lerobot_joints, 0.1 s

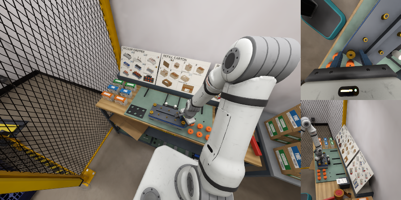R joints -19 29 136 0 15 62, 398 115 877, 0 0 -100, 68 74 0, 53. Torso joints 549. Base. Camera -9 184 1574, 55 28 -79, 46 -89 0
{"j1.pos": -18.8, "j2.pos": 29.3, "j3.pos": 136.3, "j4.pos": -0.2, "j5.pos": 14.5, "j6.pos": 61.7, "grip.pos": 48, "t1.pos": 548.9, "forward.pos": 0.0, "left.pos": 0.0, "turn_left.pos": 0.0}

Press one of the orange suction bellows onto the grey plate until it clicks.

{"j1.pos": -18.8, "j2.pos": 28.2, "j3.pos": 136.6, "j4.pos": -0.2, "j5.pos": 15.3, "j6.pos": 60.2, "grip.pos": 48, "t1.pos": 549.0, "forward.pos": 0.2, "left.pos": 0.0, "turn_left.pos": 0.0}
